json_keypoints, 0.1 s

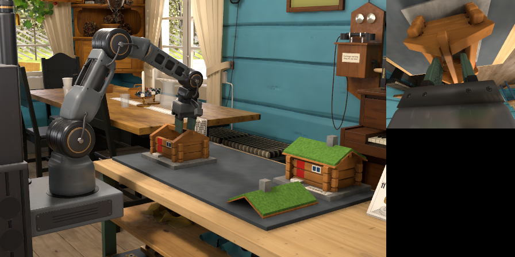R 525 72 138, 0 17 -98, -100 1 1, 40. Base. Camera -503 -1430 487, 57 80 -19, 82 -58 0
{"arm": {"points": [525.3, 50.9, 256.2, 554.7, 71.5, 137.9, 494.8, 72.2, 138.3]}, "base": [0.0, 0.0, 0.000]}

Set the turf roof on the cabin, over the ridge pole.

{"arm": {"points": [525.1, 49.5, 265.7, 554.3, 70.1, 147.3, 494.4, 70.7, 147.8]}, "base": [0.1, 0.0, 0.000]}
